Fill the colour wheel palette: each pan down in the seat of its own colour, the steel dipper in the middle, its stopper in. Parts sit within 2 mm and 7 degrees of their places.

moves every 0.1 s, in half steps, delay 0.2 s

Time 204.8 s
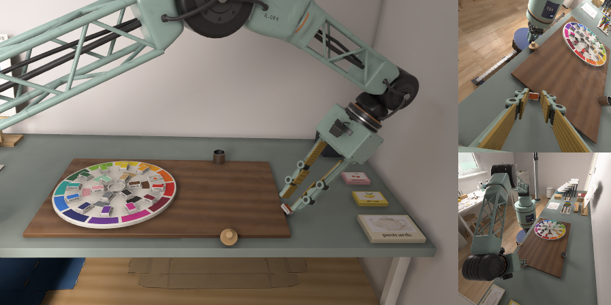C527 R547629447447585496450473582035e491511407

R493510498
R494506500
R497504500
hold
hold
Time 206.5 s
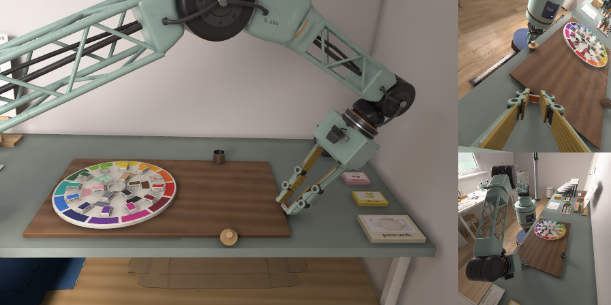C527 R545631447446584496450472582029e492512407

R467454509516474490500
R446470516517470489500
R430480520517468489500
R422490523516468488500
R419496523516468488500
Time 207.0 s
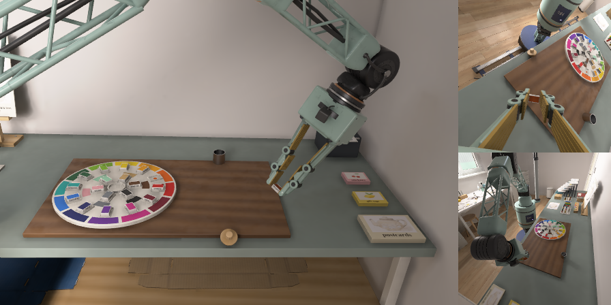C527 R536619450453588497433467567029e482494407

R418496524516468488500
R418498524516468488500
R418498524513466487500
R418498524512466489500
R418496524512466489500
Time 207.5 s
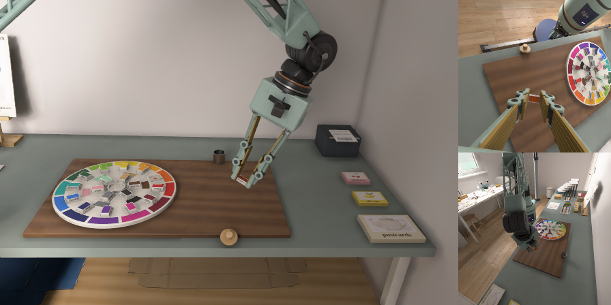C527 R516618455464593497414468541029e463472409

R418498524512466489500
R418498524512466489500
R418498524510466490500
R416498523507466490500
R418498524507466490500
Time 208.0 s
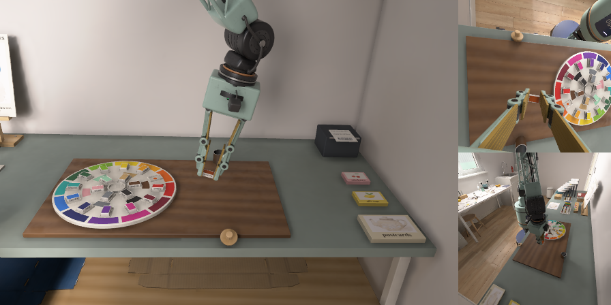C527 R493618462477597498403477507029e443456412

R418498524507466490500
R418498521507466490500
R425500520506464489500
R435500519503464489500
R446504516503468492500
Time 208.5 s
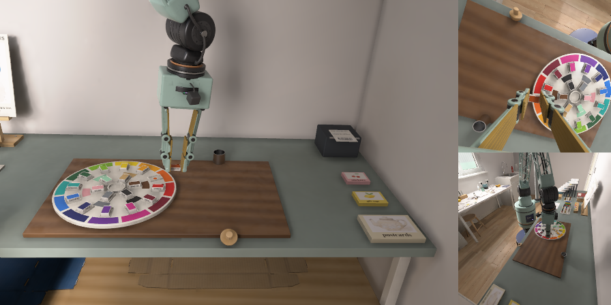C527 R468618469490600499405491470029e424446414

R459510512503472492500
R474516508503480494500
R484522504500488497500
R494522503500494500500
R499520501
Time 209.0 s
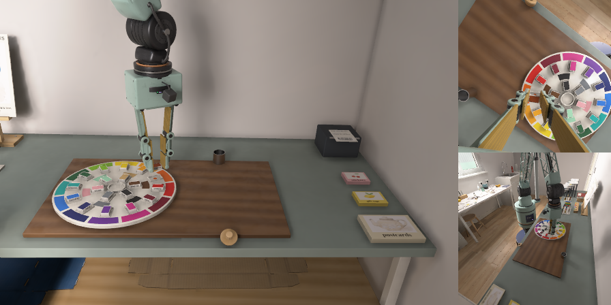C527 R457620472500600500415500448029e412442417

R500512500
R499506499
hold
hold
hold
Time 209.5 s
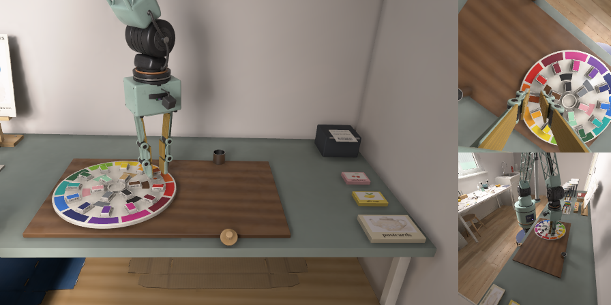C527 R456625472500600500416500446029e414444419

R503506500
R503510500
R501512499
R499512499
R500512500
R500508500
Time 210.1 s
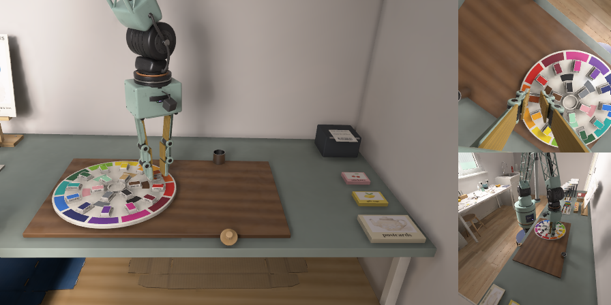C527 R457626472500600500416500446029e415444420

hold
hold
hold
R500500500500500500510
R500500500500500500508
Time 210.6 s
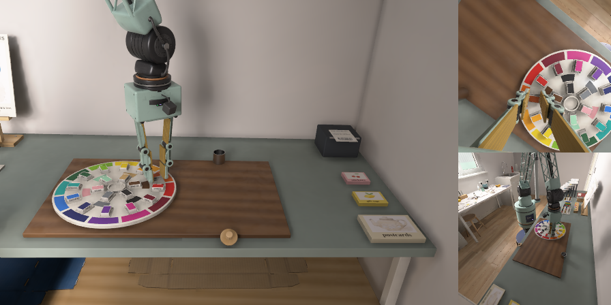C527 R457628472500600500416500446029e415445421

hold
hold
R500492500
R500474500
R508464509500504500500
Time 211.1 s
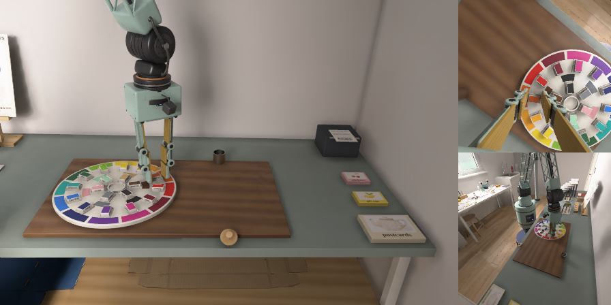C527 R457628472500600500416500446038e415445421

R522466520500512500500
R543478536500516500511
R561486552500516500500
R572496564500516500500
R579502568500516500500
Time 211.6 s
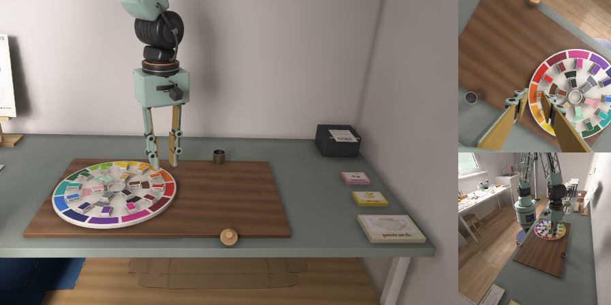C527 R463620477500600500412500453037e415444419

R584502569501516499500
R582502571503518497500
R578502566503518497500
R571502562501516496500
R561506552501516496500
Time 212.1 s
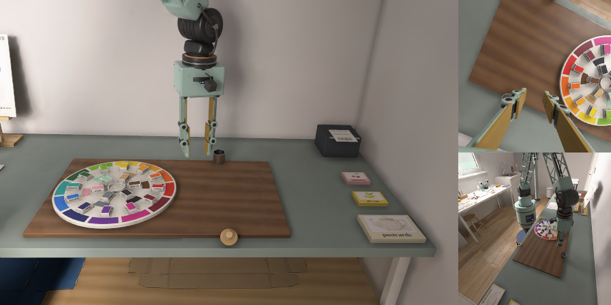C527 R482620494498600499406498466048e426456429

R547506540503514497500
R533506529504512496500
R521504519504508496500
R511502509503504497500
R506502503
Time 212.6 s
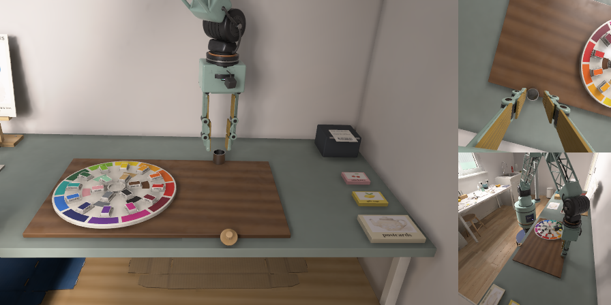C527 R498621507499600499402499480048e435467436

hold
hold
hold
hold
R500516500
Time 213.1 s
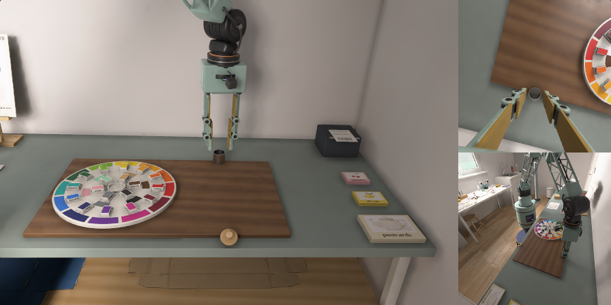C527 R498621508500600500402500481048e435467436

R499534501
R499540501
R499530499
R501516499
R500508500
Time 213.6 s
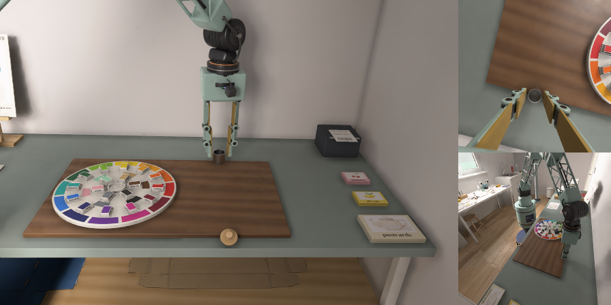C527 R498627508500600500402500481048e437470438

hold
R500502500500500500478
hold
R500500500
hold
hold
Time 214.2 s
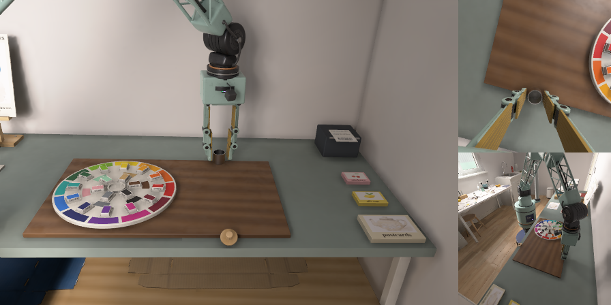C527 R498629508500600500402500481048e437471439

hold
hold
hold
R500478500
R497458497
R482454487
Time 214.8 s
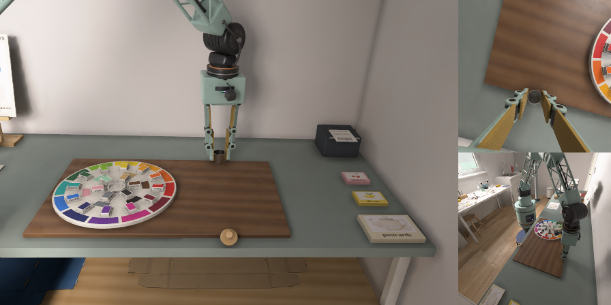C527 R498629508500600500402500481037e437471439

R465468475
R443480458
R425486445
R415492438
R411496433
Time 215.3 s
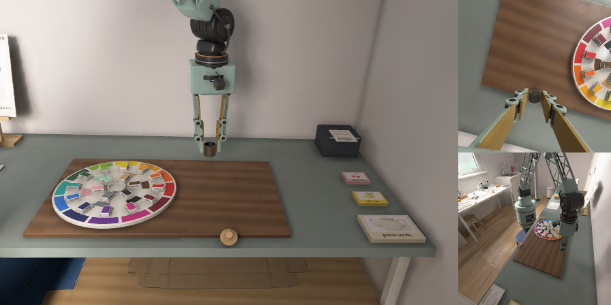C527 R491620502500600501402500481037e431461433

R411498433
R409500435
R409500435
R409500435
R411500433
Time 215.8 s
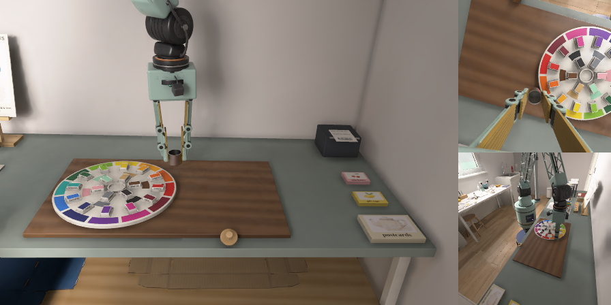C527 R465619483501600501402502481037e417447422

R412500435
R416502439
R426506446
R443510458
R458514468
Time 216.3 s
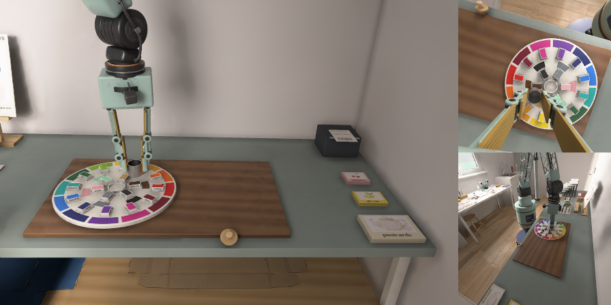C527 R443619468502600501402502481037e404437413

R472514480
R483512488
R493506496
R499504499
hold
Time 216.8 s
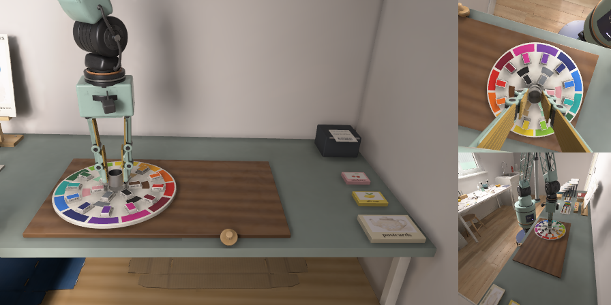C527 R432623460500600500402500481037e400435412

hold
hold
R500502500
R500504500
R500506500
R501508499
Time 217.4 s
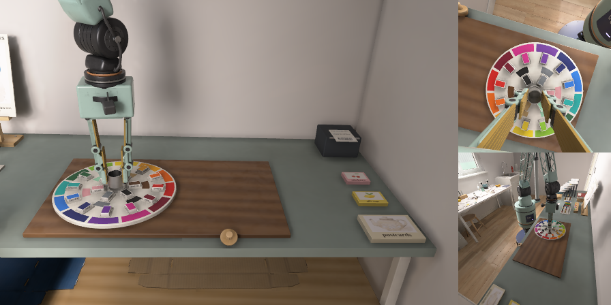C527 R432623460500600500402500481037e401435413

R501508499
R500508500
hold
hold
hold
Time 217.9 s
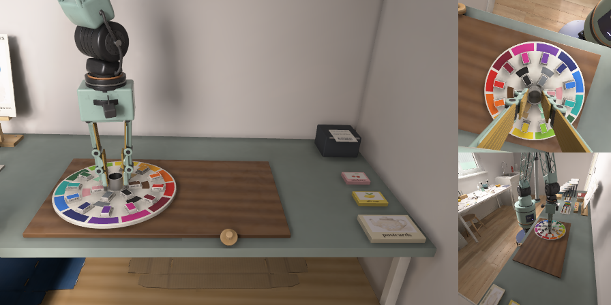C527 R433625460500600500402500481037e402436414

hold
R500502500
R500506500500500500510
R500506500500500500509
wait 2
R500496500
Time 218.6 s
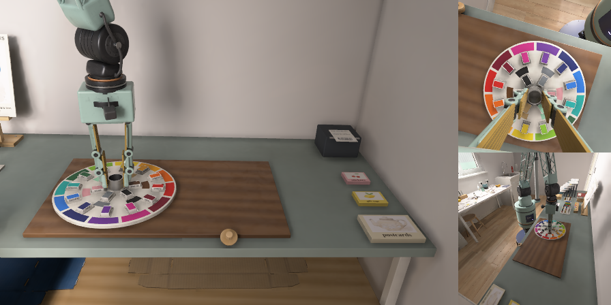C527 R433626460500600500402500481044e402437415

R499478499
R499460499
R500454500
R503458500501500499500
R517470489506500500500
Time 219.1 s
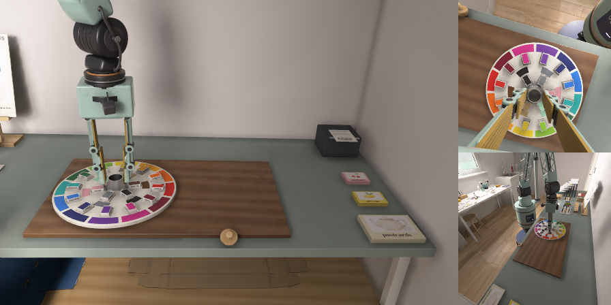C527 R432622459500600500402500481046e400434411

R534480478511500500500
R559492463513500502500
R573496452513500502500
R584498446514500500500
R587500444513502499500
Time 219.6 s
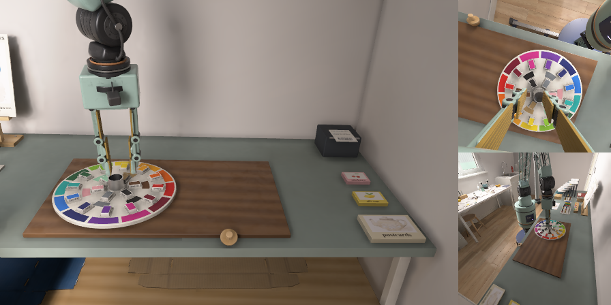C527 R439614455500600507402501481046e400430401

R589500442511502497500
R589502442511500497500
R586500442511500497500
R587502444511500497500
R586502442511500497500
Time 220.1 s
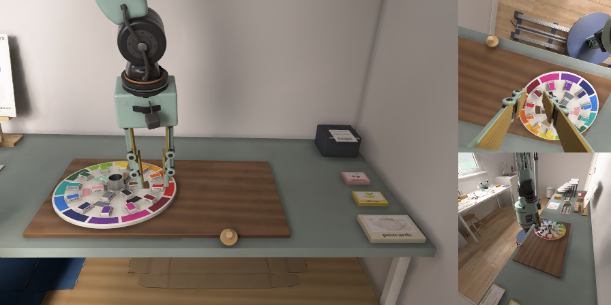C527 R463614440498598521402502482046e414431387

R589502442511502497500
R587500444511502497500
R586502445510500499500
R580502448510500499500
R572502453511502497500
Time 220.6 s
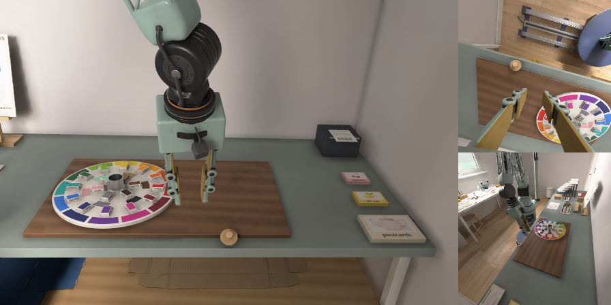C527 R484614426498595532402504482046e429434374

R557510464511502497500
R543518472510502499500
R529532484507500499500
R516538490506500497500
R507542496
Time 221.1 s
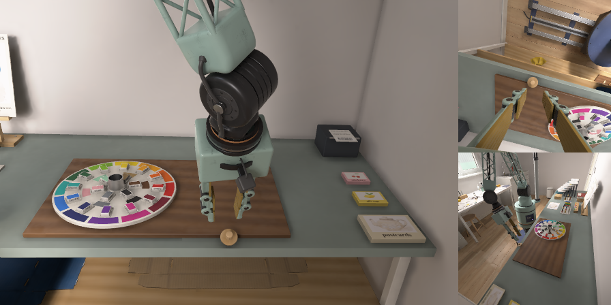C527 R504616413497590543402505483046e443441364

R501534499
R500522500499502499500
R500512500
hold
hold
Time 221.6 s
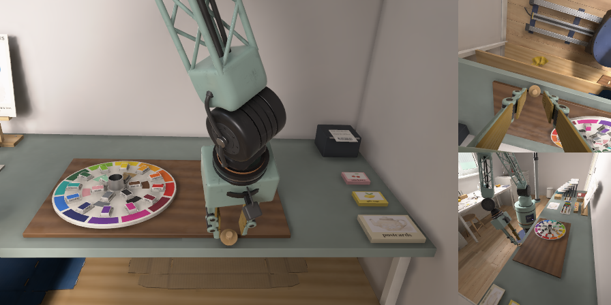C527 R506625411498589546402506483046e452447363

hold
R500504497503500500480
R500508497508500500500
R501516504
R500522511
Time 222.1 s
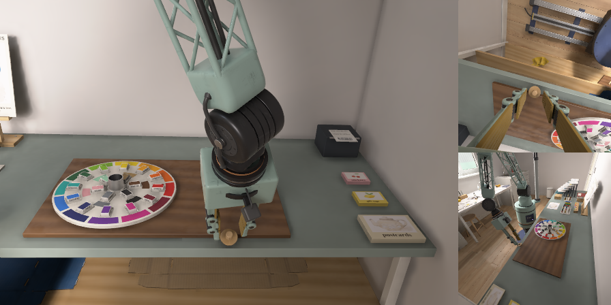C527 R506626411498589546402507483046e452447363

R500522514
R498518510
R498512507
R500506503
hold
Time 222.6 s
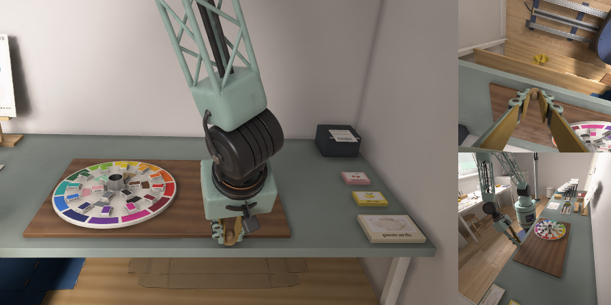C527 R506631413498587549402507483026e457451364

hold
R500500500500500500483
hold
hold
hold
hold
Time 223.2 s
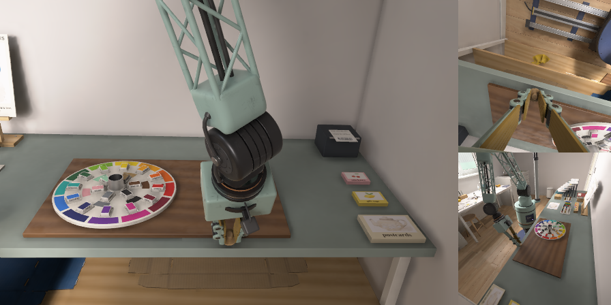C527 R506632414498587549402507483016e458452364

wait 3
R500480500
R500458500
R499448499
R497450503497500500500
R483452511493500501500
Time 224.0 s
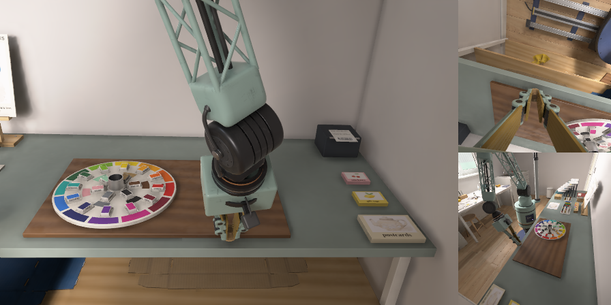C527 R506629414498587549402507484014e454449363

R466452522489500500500
R444458534486498500500
R426466547484498501500
R417478552484500501500
R413488554486500500500
